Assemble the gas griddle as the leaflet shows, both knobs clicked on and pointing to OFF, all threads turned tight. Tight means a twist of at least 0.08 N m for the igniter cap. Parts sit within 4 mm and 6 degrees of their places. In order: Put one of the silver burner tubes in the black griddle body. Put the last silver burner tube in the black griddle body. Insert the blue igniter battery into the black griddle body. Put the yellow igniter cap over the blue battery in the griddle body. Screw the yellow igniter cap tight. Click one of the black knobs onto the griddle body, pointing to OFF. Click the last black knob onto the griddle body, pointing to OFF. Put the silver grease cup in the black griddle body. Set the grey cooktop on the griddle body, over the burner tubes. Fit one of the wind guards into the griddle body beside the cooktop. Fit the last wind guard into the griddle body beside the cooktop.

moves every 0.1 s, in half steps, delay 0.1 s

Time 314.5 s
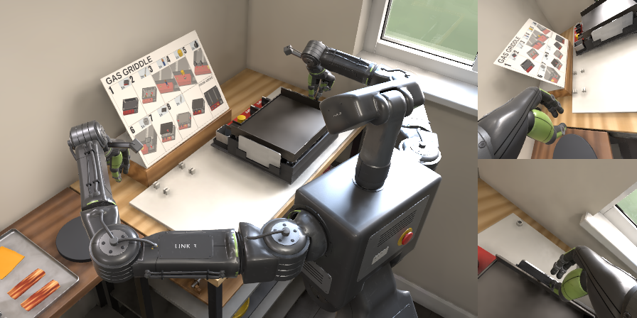C539 R569725612493599491559512580009t515534624i523558625m505558625r490543556l478542551e620680551 L424708489498600500489500401018t515470624i524436626m507437625r490460566l479461559e444678396

R499420496t500488501i500507501m501507500r500499504l500499504e489464498
R501428497t500489500i500513500m501513500r500497504l500499503e486464497
R502446499t500494499r500498504l501499505
R504470499t500498499r500498503
Rr500500502l501500504
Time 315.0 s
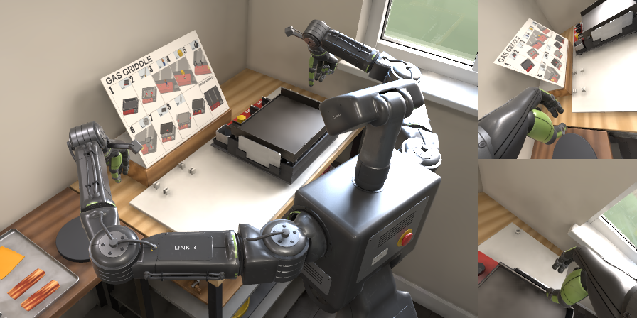C539 R568708612493599491559511580039t515519625i523573625m506573625r490540563l479539557e618672550 L424708488499600501489500401018t515470624i524436626m507437625r490460566l479461559e444679396

Rr500500502
hold
Rr500500502
hold
hold
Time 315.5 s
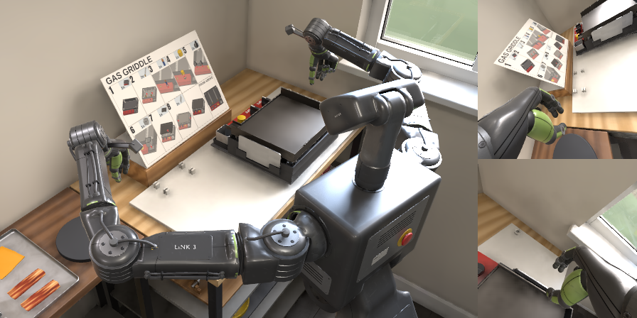C539 R569708612493599491559511580040t515519624i523574625m506574625r490540566l479539560e618672550 L424708488499600501489500401018t515470624i524436626m507437625r490460566l479461559e444679396

hold
hold
R513492476500488500500
R526488453500474500500
R541482430500462500500
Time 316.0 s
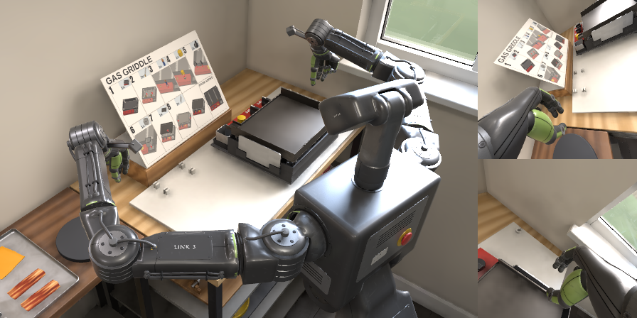C539 R570707609494599491554511584040t515519624i523574625m506574625r490540566l479539560e621672550 L424709489499600500489500401018t515470624i524436626m507437625r490460566l479461559e444679396

R550478414500452500500
R552476410500448500500
R551476411500450500500
R541480425499458498500
R529486443497468499500
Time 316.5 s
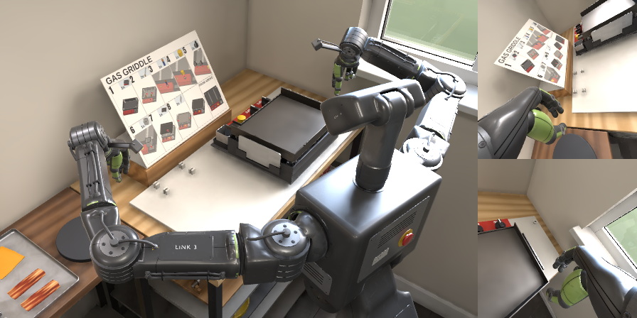C539 R583701586498600490513510599040t515519624i523574625m506574625r490540566l479539560e647675542 L424708488498600501489500401018t515470624i524436626m507437625r490460566l479461559e444679396

R516492470497482499500
hold
hold
hold
hold
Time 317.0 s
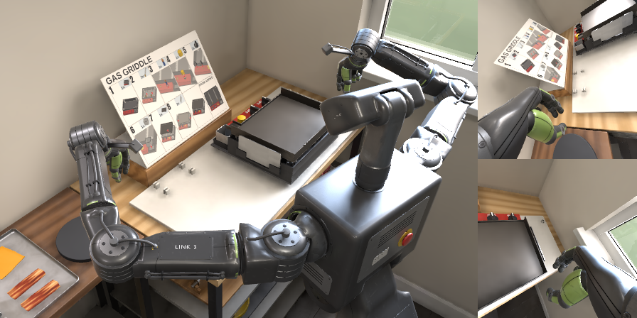C539 R586700581500599489502511599040t515519624i523574625m506574625r490540566l479539560e653676538 L424708489499600500489500401018t515470624i524436626m507437625r490460566l479461559e444679396

hold
hold
hold
hold
R501498497
hold
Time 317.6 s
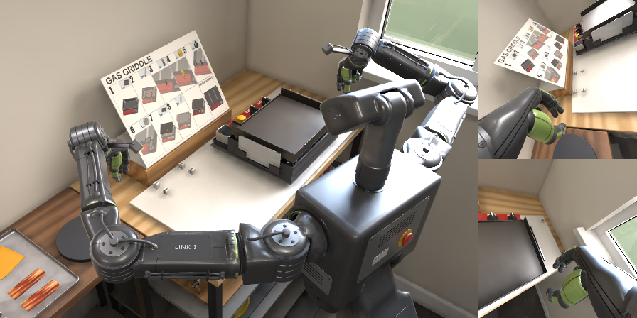C539 R586700581500599489502511599040t515519624i523574625m506574625r490540566l479539560e653676538 L424708488498600501489500401018t515470624i524436626m507437625r490460566l479461559e444679396

hold
hold
hold
hold
hold
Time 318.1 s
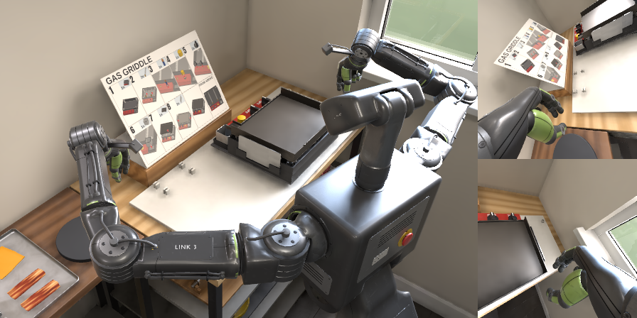C539 R586700581500599489502511599040t515519624i523574625m506574625r490540566l479539560e653676538 L424708488498600501489500401018t515470624i524436626m507437625r490460566l479461559e444679396

done
